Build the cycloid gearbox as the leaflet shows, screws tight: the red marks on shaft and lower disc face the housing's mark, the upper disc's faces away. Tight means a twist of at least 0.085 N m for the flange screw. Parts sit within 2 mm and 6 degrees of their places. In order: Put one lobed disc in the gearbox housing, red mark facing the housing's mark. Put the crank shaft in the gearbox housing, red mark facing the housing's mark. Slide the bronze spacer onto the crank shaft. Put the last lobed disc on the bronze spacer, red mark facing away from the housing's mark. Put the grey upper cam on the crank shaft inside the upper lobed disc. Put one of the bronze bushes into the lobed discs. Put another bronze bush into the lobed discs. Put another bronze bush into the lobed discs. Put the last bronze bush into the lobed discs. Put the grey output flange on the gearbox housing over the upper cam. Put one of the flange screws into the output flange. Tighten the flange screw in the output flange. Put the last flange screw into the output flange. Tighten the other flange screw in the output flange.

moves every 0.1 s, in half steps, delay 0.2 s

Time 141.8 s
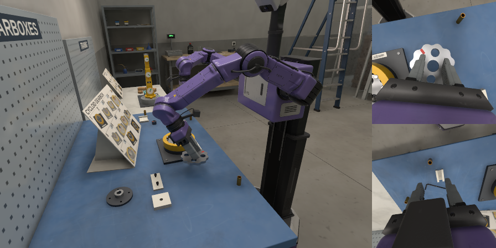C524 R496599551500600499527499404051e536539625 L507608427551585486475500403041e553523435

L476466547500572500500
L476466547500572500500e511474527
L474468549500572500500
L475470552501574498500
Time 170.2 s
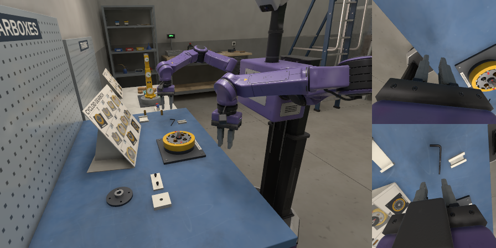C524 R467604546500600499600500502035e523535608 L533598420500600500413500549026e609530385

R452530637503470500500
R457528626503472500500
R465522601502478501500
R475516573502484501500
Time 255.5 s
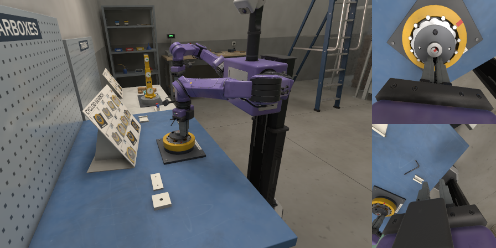C524 R487581572500600500547500588026e523533648 L495608465499600500560500580009e561544413

hold
hold
L501498498
L501490498
L503484497500492500500
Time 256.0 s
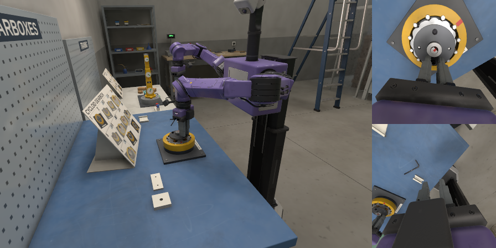C524 R487581572500600500547500588026e522533648 L495608465500600500560500580018e560544413

L503482497500452500500
L505486497500408500500
L504492498502376501500e505470507
L503496500502366501500e505470507
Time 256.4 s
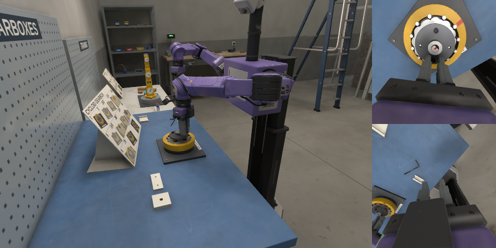C524 R487581572500600500547500588026e522533648 L495606464500600500548500588018e561540413

L500498500500364500500
L500498500500364500500
L500500500500364500500e500462516
L500500500500364500500
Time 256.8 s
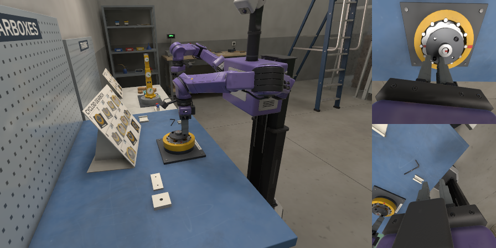C524 R487581572500600500547500588026e522533648 L496605464500600500469500595018e562534415

L500500500501364498500
L500498500500364500500e502462520
L500498500500364500500
L500500500500364500500
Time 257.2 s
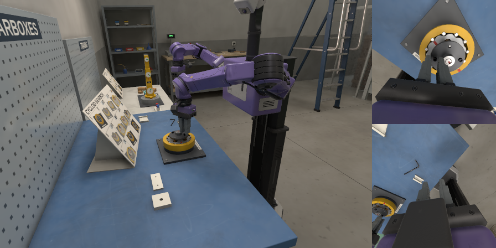C524 R487581572500600500547500588026e522533648 L496605464500600500409500541018e562527418

L500500500500364500500e500456528
L500500500500364500500
L500498500500364500500
L500500500500364500500e501452540
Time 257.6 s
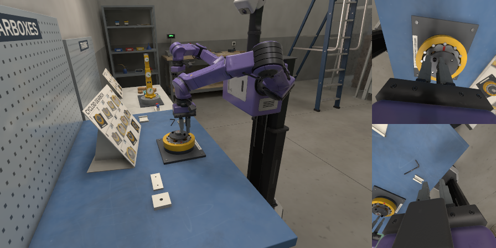C524 R487581572500600500547500588026e522533648 L496605464500600500409500459018e562520423

L500498500500364500500
L500500500500364500500
L500498500502364501500e500454552
L500500500502364501500
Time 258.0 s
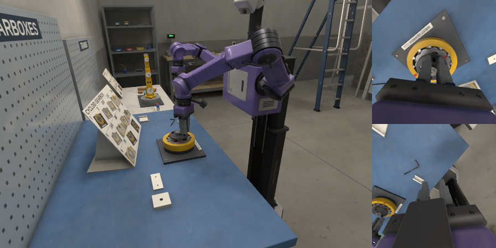C524 R487581572500600500547500588026e522533648 L496605464500600500469500405018e562511431

L502500501502364501500
L500500500501364498500e496462564
L500498500501364498500
L500498500500364500500
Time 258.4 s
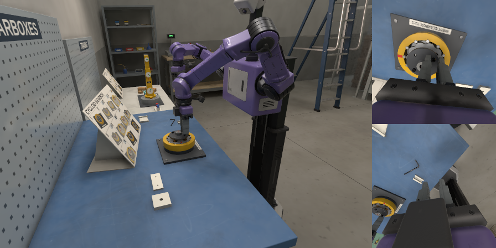C524 R487581572500600500547500588026e522533648 L496605464500600500550500414018e562503442

L500500500500364500500e496472573
L500500500500364500500
L500500500500364500500
L501500498500364500500e495486571
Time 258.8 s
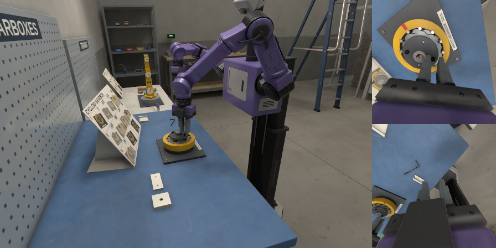C524 R487581572500600500547500588026e522533648 L496605464500600500598500480018e561498455

L500504500500364500500
L500506500500372500500
L499512502500412500500
L499516502500456500500
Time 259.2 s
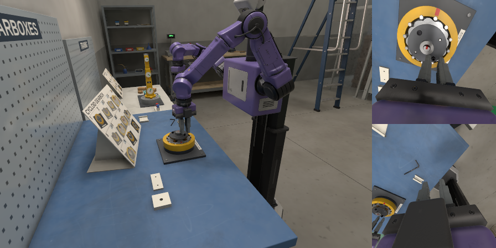C524 R487581572500600500547500588026e522533648 L496605464500600500580500559018e559496468

L499516502
hold
hold
hold
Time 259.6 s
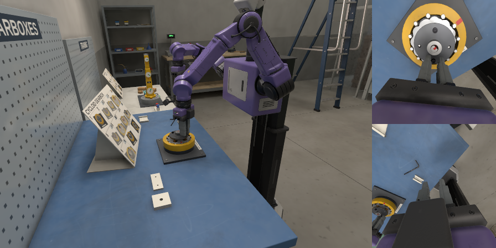C524 R487581572500600500547500588026e522533648 L495608464500600500560500580018e557497471

hold
L500498500500500500483
hold
hold
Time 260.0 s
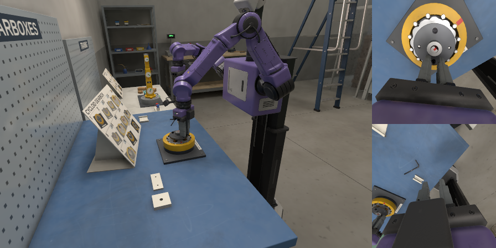C524 R487581572500600500547500588026e522533648 L495608464500600500560500580010e558497471

hold
L502500501500526500500
L502500501500570500500e504500459
L502500501500610500500
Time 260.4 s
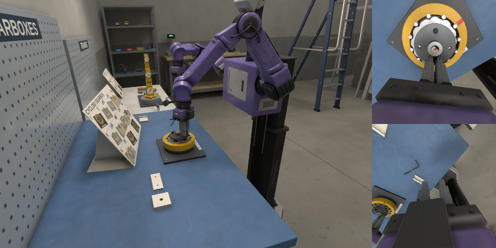C524 R487581572500600500547500588026e522533648 L495608464500600500562500578009e558497471

L502500501502632501500
L502500501502636501500e508512423
L502500501500638500500
L500500503500638500500
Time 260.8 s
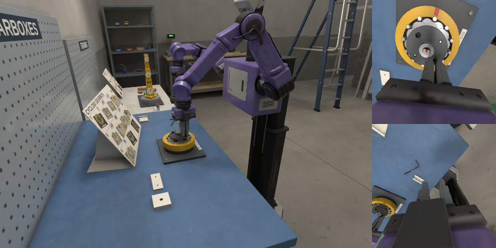C524 R487581572500600500547500588026e522533648 L495608464499600500598501518009e559498460

L502500504501638498500e505528420
L502500504501638498500
L502500504501638498500e505538420
L503500503501638498500
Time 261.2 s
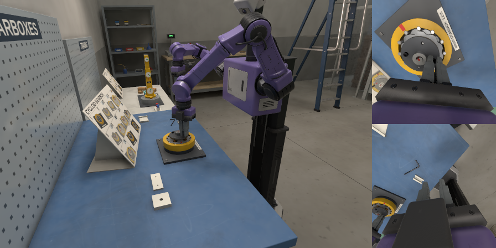C524 R487581572500600500547500588026e522533648 L495608464499600500579500439009e560502447

L503500503501636498500e504546427
L503500503500636500500
L503500503500640500500e503550437
L504500501498638499500
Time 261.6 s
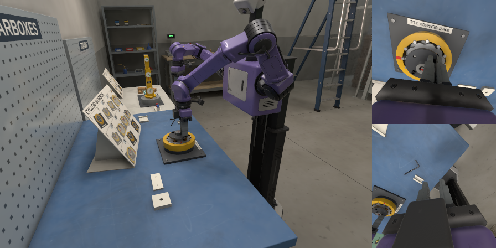C524 R487581572500600500547500588026e523533648 L495608464499600500508500400008e560509435

L504500501498640499500e503554447
L503500500498638499500
L503500500500638500500
L503500500500638500500e500550463
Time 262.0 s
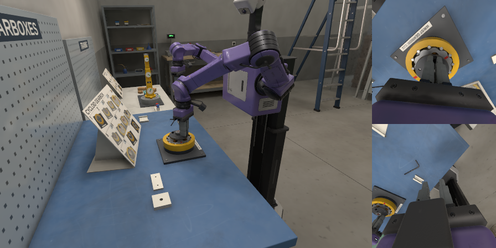C524 R487581572500600500547500588026e523534648 L495608464500600500431500428009e561518426

L501500498500636500500
L501500498498636499500
L502500501500638500500e499544476
L502500501500638500500
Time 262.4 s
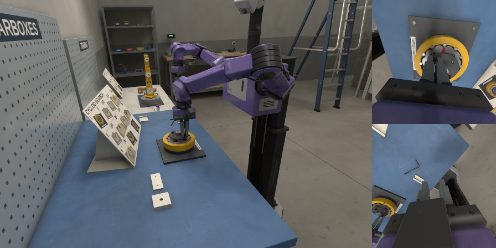C524 R487581572500600500547500588026e522533648 L495608464500600500400500503009e561526420

L502500501500636500500e500546479
L502500501500636500500
L502500501500636500500
L502500501500636500500e499538486
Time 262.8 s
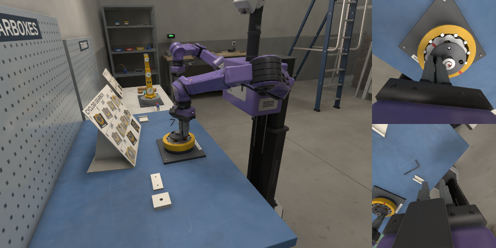C524 R487581572500600500547500588026e523533648 L495608464500600500436500577009e561533416

L502500501500636500500
L503500500500638500500
L503500500500638500500e501536490
L503500500500612500500
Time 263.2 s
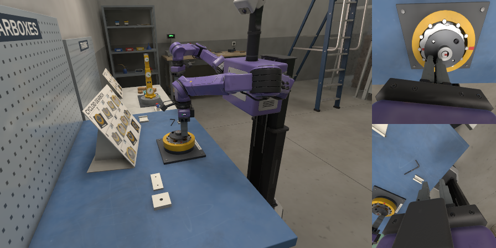C524 R487581572500600500547500588026e522533648 L495608464500600500514500599009e561539414

L503500500500568500500
hold
hold
hold
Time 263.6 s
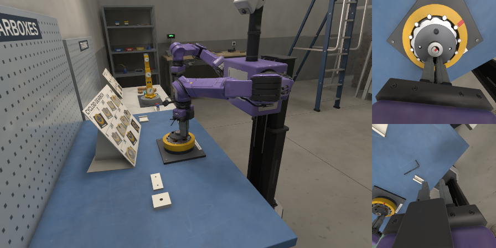C524 R487581572500600500547500588026e523533648 L495608464500600500561500580009e561543413

L503500500500498500510
L503500500500498500509
hold
hold
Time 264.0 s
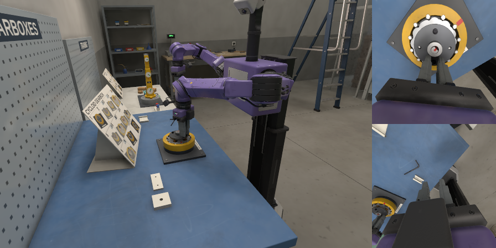C524 R487581572500600500547500588026e522533648 L495608464499600500561500580017e561543413

L500498500
L500490500
L500484500500492500500
L501482498500454500500
L504486498500408500500e503474505
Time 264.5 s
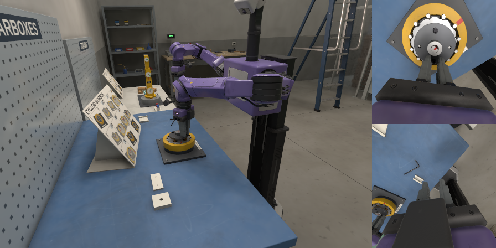C524 R487581572500600500547500588026e522533648 L495607464500600500559500580018e561543413

L503490500500376500500e505466507
L501496498501366498500e502466510
L500500500501364498500
L500500500501364498500e501462514
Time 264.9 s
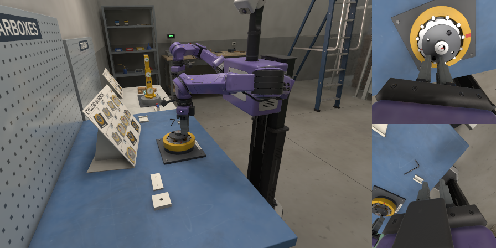C524 R487581572500600500547500588026e522533648 L496605464499600500500500600018e562537414

L500498500500364500500
L500498500500364500500e500464516
L500500500500364500500
L500500500500364500500
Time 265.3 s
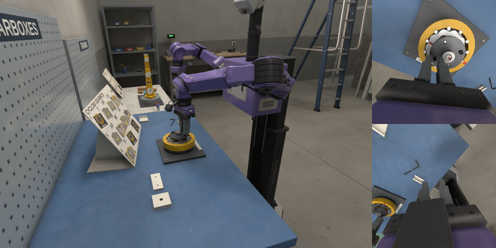C524 R487581572500600500547500588026e522533648 L496605464500600500426499567018e562530417

L500500500500364500500e501458524
L500498500500364500500
L502498501501364498500e500460528
L500498500501362498500
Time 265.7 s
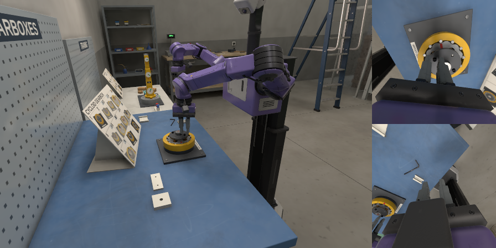C524 R487581572500600500547500588026e522533648 L496605464499600500401499490018e562523421

L500500500501362498500e499456536
L500500500500364500500
L500500500500364500500
L500498500500364500500e499454551
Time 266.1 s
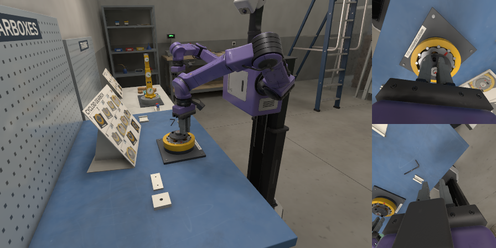C524 R487581572500600500547500588026e522533648 L496605464500600500442500419018e562515427

L500498500500364500500
L500500500500364500500
L500500500500364500500e497458563
L500500500500364500500
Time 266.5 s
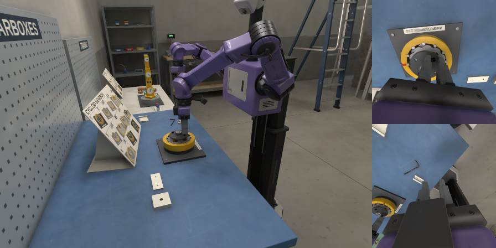C524 R487581572500600500547500588026e522533648 L496605464500600500521500402018e562506437

L500498500500366500500
L500500500500366500500e496470570
L500500500502364501500
L500500500502364501500
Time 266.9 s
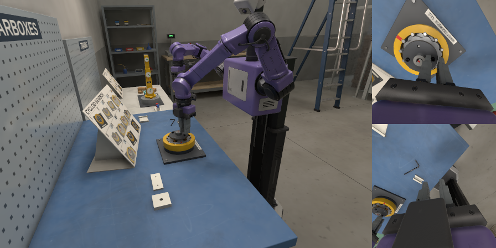C524 R487581572500600500547500588026e522533648 L496605464500600500587500450018e561500449

L501500498500364500500
L500500500500364500500e493488573
L500502500500364500500
L500506500500372500500
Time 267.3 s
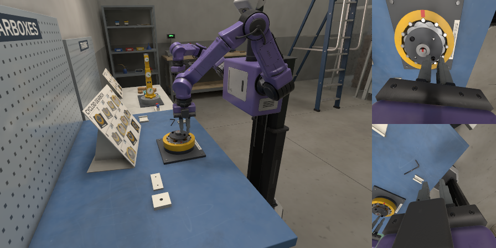C524 R487581572500600500547500588026e522533648 L496605464500600500595500532018e560496463

L500514500500412500500
L499520502500456500500
L499516502
hold
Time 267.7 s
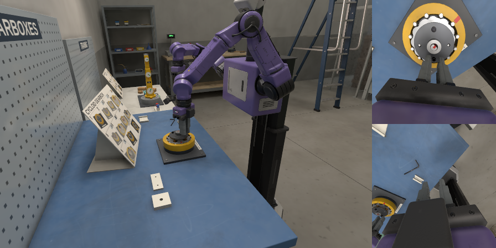C524 R487581572500600500547500588026e522533648 L495607464500600500560500580018e558497472

hold
hold
L502500501500500500483
hold
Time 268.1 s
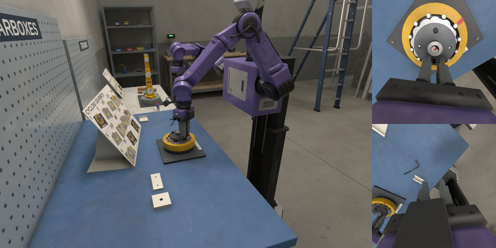C524 R487581572500600500547500588026e522533648 L495608464500600500560500580018e557497472

hold
hold
L502500501500508500500
L500500503500548500500
L500500503500592500500e504502446
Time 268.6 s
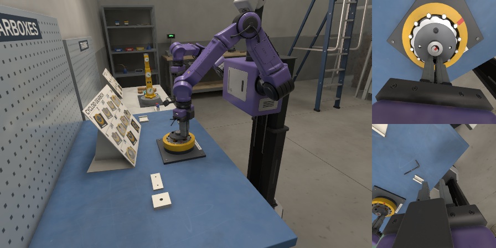C524 R487581572500600500547500588026e522533648 L495608464500600500560500580009e558497472

L500500503500626500500
L500500503503636500500
L500500503503638500500
L500500503501638498500e506518419
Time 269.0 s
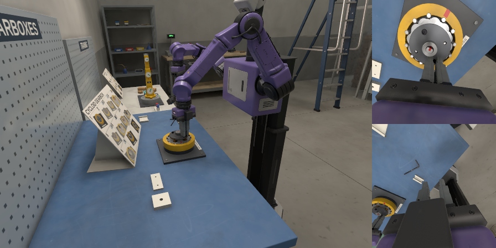C524 R487581572500600500547500588026e522533648 L495608464500600499593501538009e558498462

L502500504500640500500
L502500504501638498500
L502500504501638498500e505534420
L502500504501638498500
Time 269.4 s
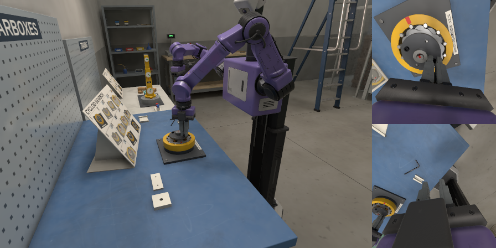C524 R487581572500600500547500588026e522533648 L495608464499600499590500457009e560501449

L503500503501638498500
L503500503501638498500e504546430
L503500503500640500500
L504500501500642500500
